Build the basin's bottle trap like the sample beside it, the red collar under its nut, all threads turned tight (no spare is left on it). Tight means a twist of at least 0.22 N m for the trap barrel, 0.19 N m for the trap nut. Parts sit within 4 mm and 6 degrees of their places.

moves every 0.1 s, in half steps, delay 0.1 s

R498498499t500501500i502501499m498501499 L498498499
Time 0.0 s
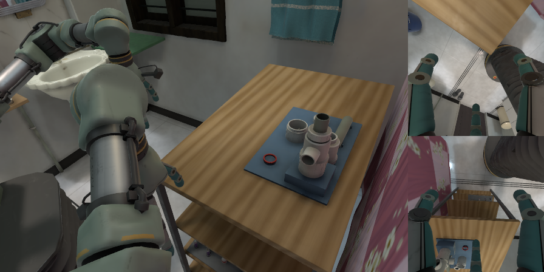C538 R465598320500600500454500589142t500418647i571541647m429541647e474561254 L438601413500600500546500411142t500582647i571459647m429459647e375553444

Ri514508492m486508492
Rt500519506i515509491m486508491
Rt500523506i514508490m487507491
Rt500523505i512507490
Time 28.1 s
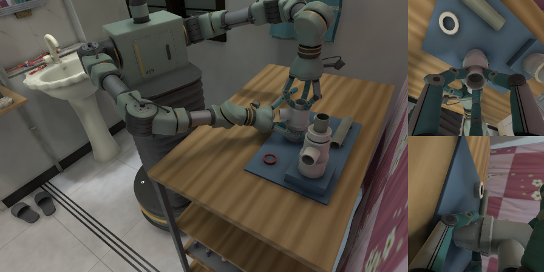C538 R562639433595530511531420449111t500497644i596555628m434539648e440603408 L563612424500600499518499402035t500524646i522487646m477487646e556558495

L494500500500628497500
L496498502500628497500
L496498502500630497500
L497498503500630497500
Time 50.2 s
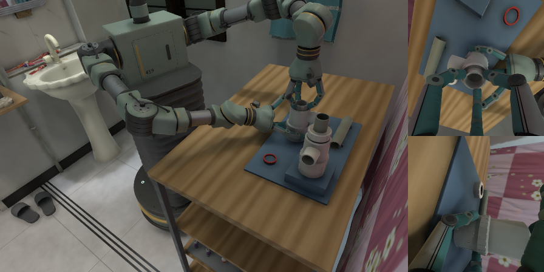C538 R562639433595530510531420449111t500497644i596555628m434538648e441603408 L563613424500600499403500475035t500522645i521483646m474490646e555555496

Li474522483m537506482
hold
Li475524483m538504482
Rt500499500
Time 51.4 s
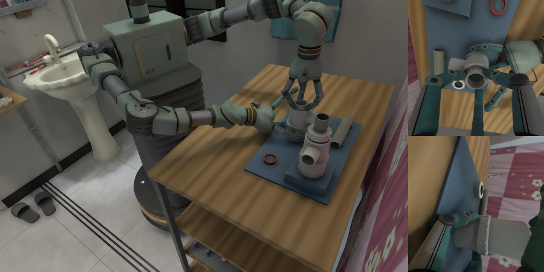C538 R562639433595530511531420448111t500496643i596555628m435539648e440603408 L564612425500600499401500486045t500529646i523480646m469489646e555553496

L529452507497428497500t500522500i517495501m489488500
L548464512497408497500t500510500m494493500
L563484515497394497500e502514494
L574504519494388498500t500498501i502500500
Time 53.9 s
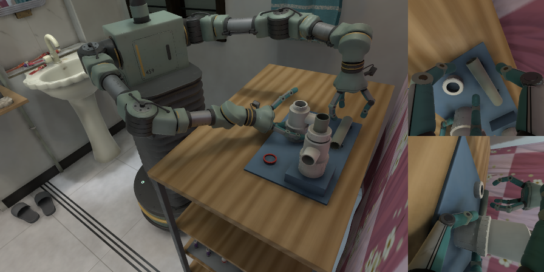C538 R562639433595530511531420448111t500496643i596555628m434538648e440603408 L606632433510599493580488441082t500549647i543475647m458475646e560573496

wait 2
L493512502t500492500i493504500m507504501
L492528503t500488500i490506500m510506501
L493538505t500488500i490506500m510506500
L496538505t500487500i490506500m511506500
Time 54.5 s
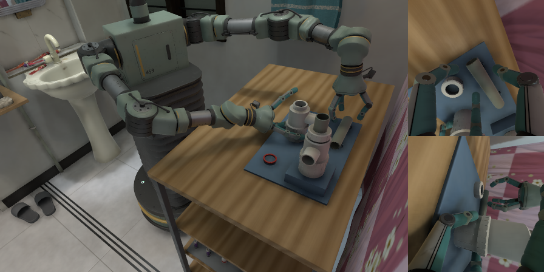C538 R562639433595530511531420448111t500496643i596555628m434538648e440603408 L605636433510599493580488441062t500539647i534480647m466480647e560575497

L495532503t500487500i489506500m511506500
L493528502t500487500i489506500m511506500
L496516502t500488500i489506500m511507500
L495508503t500497498i497502499m502502499
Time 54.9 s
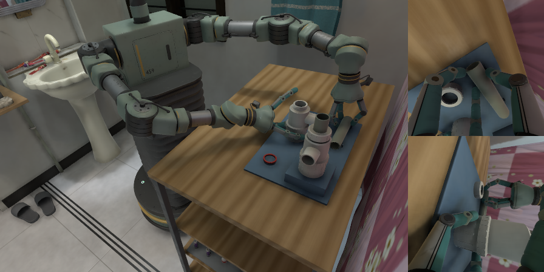C538 R562639433595530511531420448111t500496643i596555628m434538648e440603408 L606641433511599493580487441039t500528648i523485647m477486647e561578497

Lt500488494i490507494m511508494
Lt500479489i479514487m522514486
Lt500472487i473517483m528517482
Li479516486m522516485
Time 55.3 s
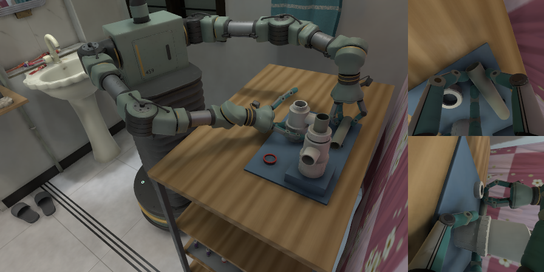C538 R562639433595530511531420448111t500496643i596555628m434538648e440603408 L606642433511599493580487441024t500527646i511487642m490487642e561579497

Li487516490m512517490
Li494517492m506517492
Li494518493m506518493
hold
Lt500473487i495519493m505519493
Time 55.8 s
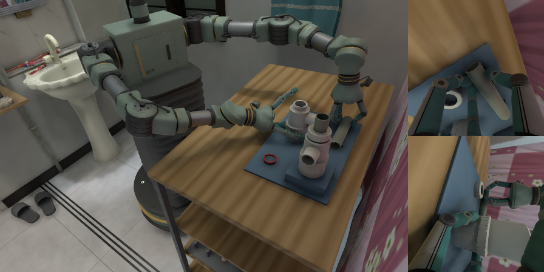C538 R562639433595530511531420448111t500496643i596555628m434538648e440603408 L606642433511599493580487441022t500528647i506487641m494487641e561579497

hold
Li496519493m504520493
hold
Li497519493m503520493
hold
Lt500472486i498520493m501520493
L495500503
L495494503i499520494m500520494
L495484503499498502500
L493456502496488507500t500471486i500520494m500521494
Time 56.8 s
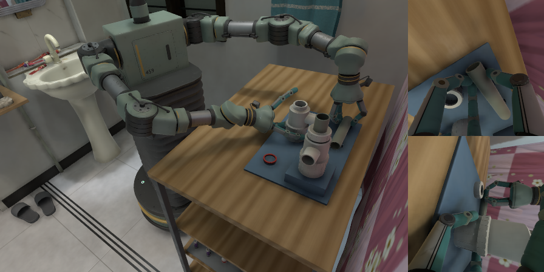C538 R562639433595530511531420448111t500497643i596555628m434538648e440603408 L606641433510599493580488442021t500528647i507488641m493488641e561578497

L489424501492474512500
L477388496487450524500i501521494m499521494
L464366493484430534500
L450364488485414545500
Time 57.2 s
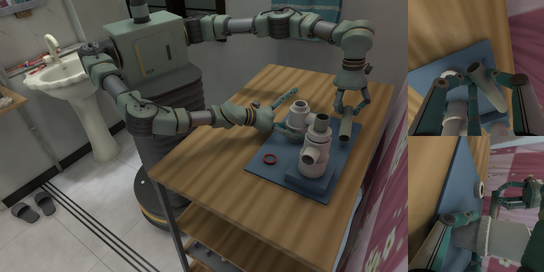C538 R562639433595530511531420448111t500497643i596555628m434538648e440603408 L603624432499599487594496466022t500529647i507488642m493488642e559570496

L438374486488408550500i502521494m498522494
L429390484494406556500
L428402485498408560500
L427416484504410562500
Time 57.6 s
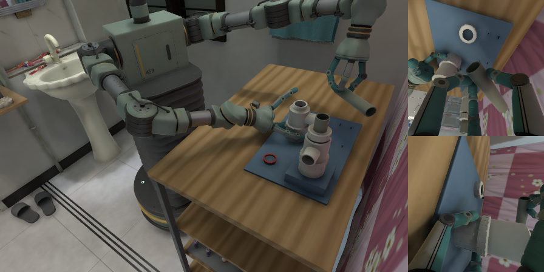C538 R562639433595530511531420448111t500497643i596555628m434538648e440603408 L591603428477594475593529524022t500529647i508488641m493488642e556561493

L425424483507412565500
L424432484514418566500
L425438485519422570500
L427446484525426572500
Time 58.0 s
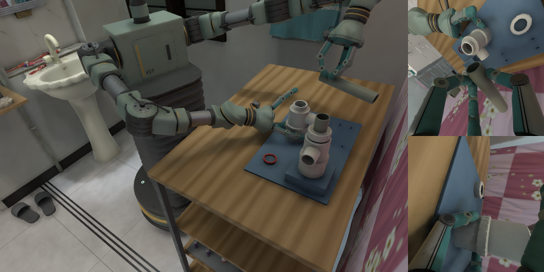C538 R562639433595530511531420448111t500497643i596555628m434538648e440603408 L576588423454580462541557571022t500529647i507488641m493488642e557559496

L428452482529428573500
L431458482534434574500
L432462483537438577500
L437470485542442579500
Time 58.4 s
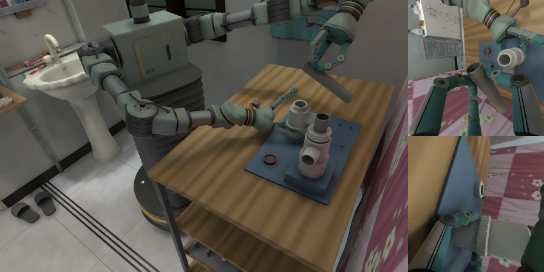C538 R562639433595530511531420448111t500497643i596555628m434538648e440603408 L564580419437563454481545587022t500529647i508488641m493488642e560564500

L440474487545446582500
L453484491543454575500t500470485i503521495m498521494
L467492495537466561500e507554501
L481498497526478541500e503534497
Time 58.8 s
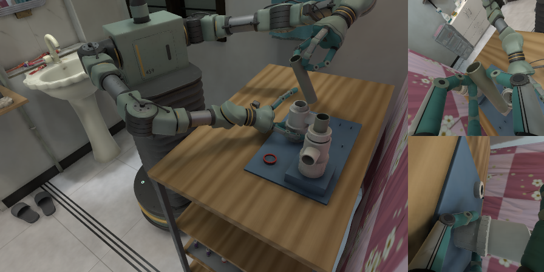C538 R562639433595530511531420448111t500497643i596555628m434538648e440603408 L557577417427546450448509585022t500529647i508488642m493488642e563573503

Le498520493
hold
L495498503
hold
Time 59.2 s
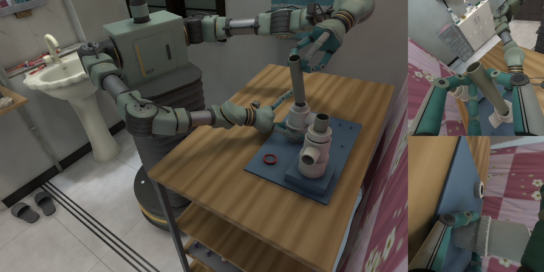C538 R562639433595530511531420448111t500497643i596555628m434538648e440603408 L556578417425542449444500583022t500529647i508488642m493488642e563575503

hold
L494504500505500494500
L494514498510500485500
L490516494512500484500
L487512494
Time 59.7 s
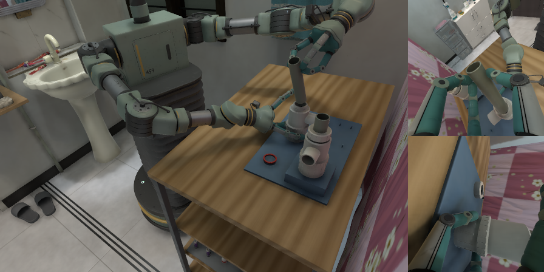C538 R562639433595530511531420448111t500497643i596555628m434538648e440603408 L556580416428549451444500583022t500529647i508488642m493488642e563574502

L484508494
L484506494
L484504494
L482504493
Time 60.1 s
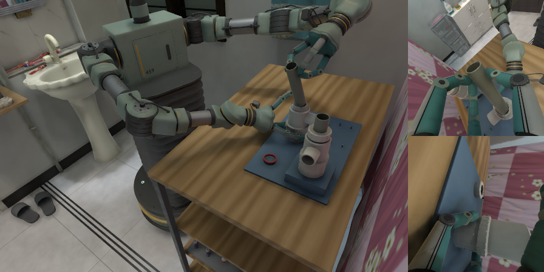C538 R562639433595530511531420448111t500497643i596555628m434538648e440603408 L554582415429551452444500583022t500529647i508488642m492488642e563574502

L495500503493500508500
L514494515486500519500
L535492527478500531500
L539492531477500536500
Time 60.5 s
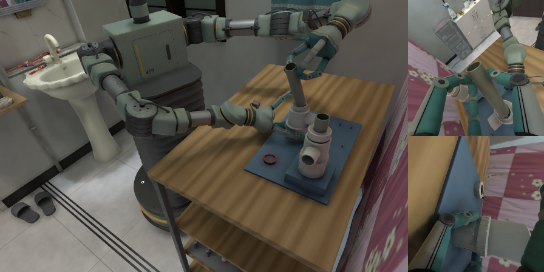C538 R562639433595530511531420448111t500497643i596555628m434538648e440603408 L556581416424540448444500583022t500529647i509488642m492488642e564579504

L538494530477500536500t500469484
L532496528478500531500
L524500524482500524500
L517504517487500518500
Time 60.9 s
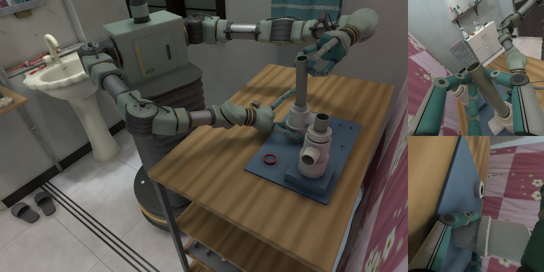C538 R562639433595530511531420448111t500497643i596555628m434538648e440603408 L563581421418516444444500583022t500529646i509488642m492488642e564585505

L509506514492500512500t500472487i487514488m513515488
L503510508
L500510506
Lt500473488i490516490m509516490
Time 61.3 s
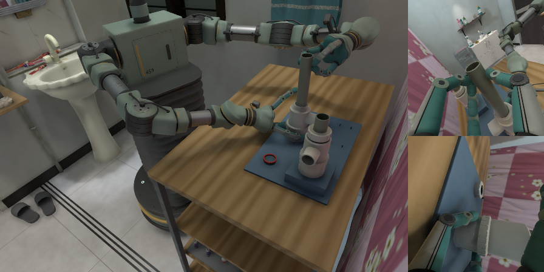C538 R562639433595530511531420448111t500497642i596555628m434538648e440603408 L565581423417509444444500583022t500528646i507487641m495487641e564587505

hold
hold
L494500500
L494492500i491516491m508517491
L494482500
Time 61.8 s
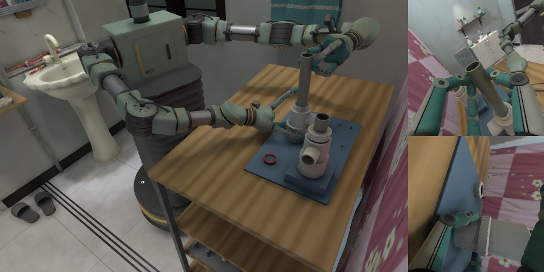C538 R562639433595530511531420448111t500498642i596555628m433538647e440603408 L566581423418509444444499583021t500528646i506487641m494487641e564586505

L490476499502500494500
L481474494509500487500
L472480489516498479500
L466484484521498470500i492517491m508518490
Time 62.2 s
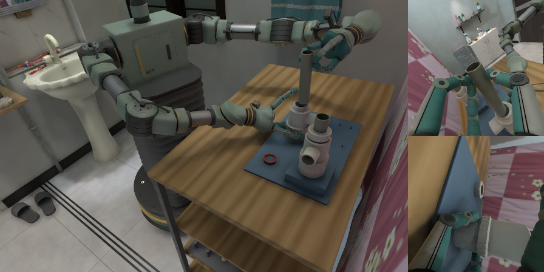C538 R562639433595530511531420448111t500497642i596555628m433539647e440603408 L563577421419520445443499582022t500528646i506487641m494487641e564582505

L463490481523498467500
L466492481523500467500
L469494484521498473500
L479494490514498483500t500473487i493518491m507519490
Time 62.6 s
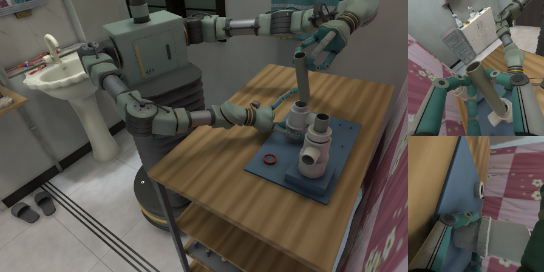C538 R562639433595530511531420448111t500497642i596555628m433538647e440603408 L559577418425541448443498582021t500528646i506487641m494487641e563574503

L487496497
hold
hold
hold
L489512498503500497500
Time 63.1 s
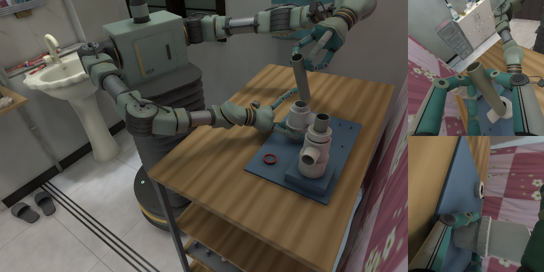C538 R562639433595530511531420448111t500497642i596555628m433539647e440603408 L558577417426545449442497581021t500528646i506487641m494487641e563573503

L483526496507498495500
L481528494t500472487i494518492m506519491
L481516494504500498500
L482506493
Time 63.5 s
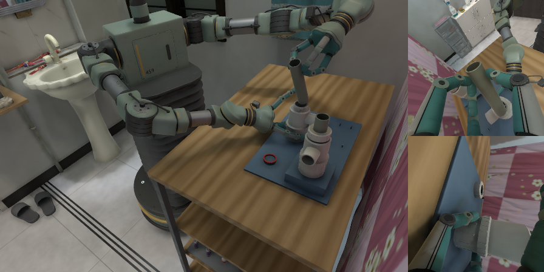C538 R562639433595530511531420448111t500497642i596555628m433538647e440603408 L556582416428548450441496581021t500528646i506487641m494487641e563575503

L482504493
L482504493
L485502495499500502500
L502498507491500513500
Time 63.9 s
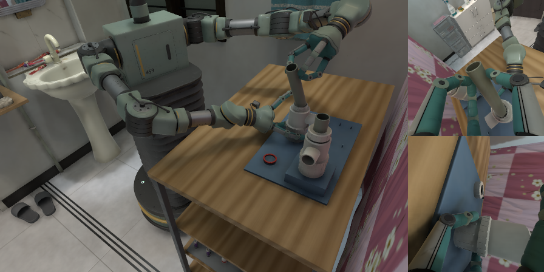C538 R562639433595530511531420448111t500497642i596555628m433538647e440603408 L554583414428548451442496581021t500528646i507487641m494487641e563576502

L520494520483500525500i495518492m505520491
L536492529478500534500
L538492530477500536500
L535496527477500533500
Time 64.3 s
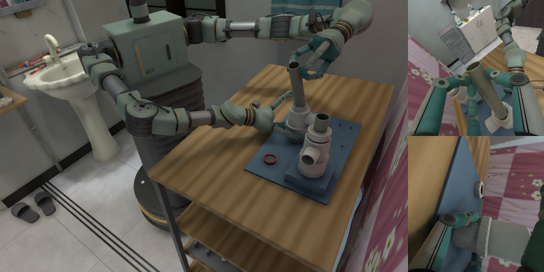C538 R562639433595530511531420448111t500497642i596555628m433538647e440603408 L558582417421531447443495582021t500528646i507487641m494487641e564582505

L530498526479500530500
L521502521483500522500
L514506517488500516500
L506506511i496518493m504520492
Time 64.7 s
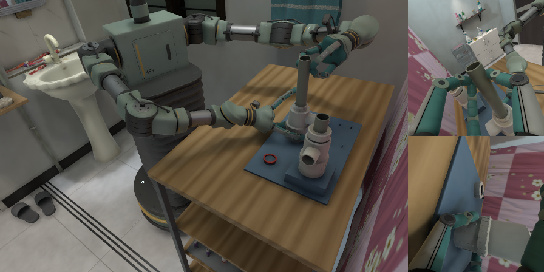C538 R562639433595530511531420448111t500497642i596555628m433538647e440603408 L564582421418510444443495582021t500528646i507487641m494487641e564588505

L503506508
L498502506
L493500505500500500500
L492498503
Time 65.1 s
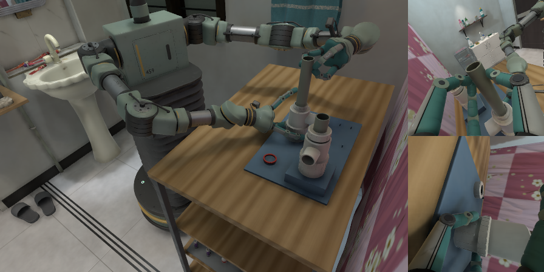C538 R562639433595530511531420448111t500497642i596555628m433538647e440603408 L566583422417507444444495582021t500528646i507487641m494487641e564588505

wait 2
Lt500472486i497518493m503521492
hold
L492496503
hold
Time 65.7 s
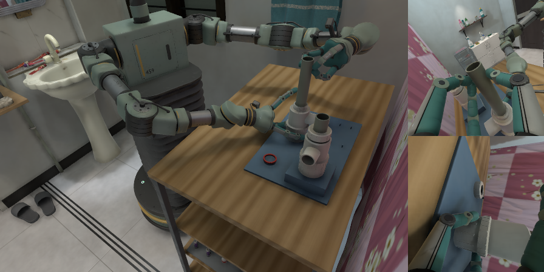C538 R562639433595530511531420448111t500497642i596555628m433538647e440603408 L566583422417507444444495582021t500528646i507488641m494487641e564588505

hold
hold
L493524502
L495550503499500502500
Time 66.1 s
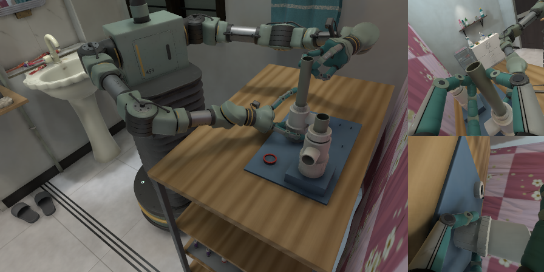C538 R562639433595530511531420448111t500497642i596555628m433538647e440603408 L566584423417506444444495582021t500528646i507488641m494487641e564589505

L496574505t500471486i498518494m502521493
L498578506499500502500
L495582506499500502500
L495578506
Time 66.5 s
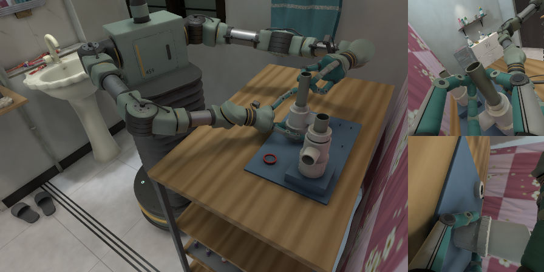C538 R562639433595530511531420448111t500497642i596555628m433539647e440603408 L566599423417505444444495583021t500528646i507487641m494487641e563596505

L493560505
L493538505
L492518503500500500500
hold
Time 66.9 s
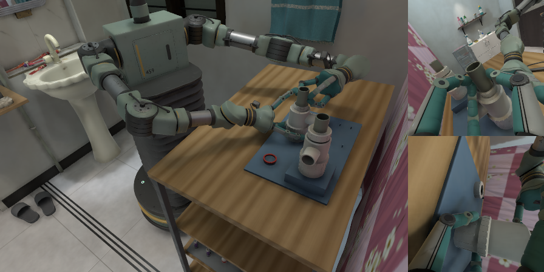C538 R562639433595530511531420448111t500497642i596555628m433539647e440603408 L566608423417504444444495583021t500528646i507487641m494487641e562600503

Li499519495m501522493
hold
hold
Lt500485494i499508497m501511497
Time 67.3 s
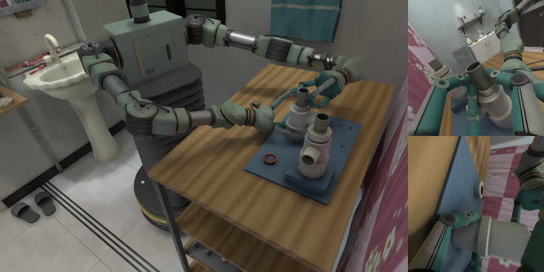C538 R562639433595530511531420448111t500497642i596555628m433539647e440603408 L566609423417504444444495583021t500528646i507488642m494487641e561600503

Lt500499500i500500499m501500500
Lt500502500i502499500m499499500
Lt500503500i502499500m498499500
Lt500503500i503498500m496498500
Lt500507500i512495502m487495502
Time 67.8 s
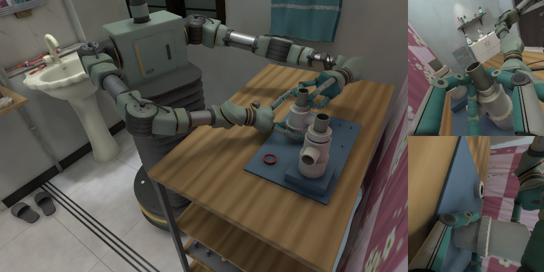C538 R562639433595530511531420448111t500497642i596555628m433539647e440603408 L566609423417504444444495583026t500531647i509486642m493486641e561600503

Lt500515500i523492504m476492504
Lt500511500i523493504m477494504
Lt500505500i517496503m483494503
L492496503i509498501m487497502
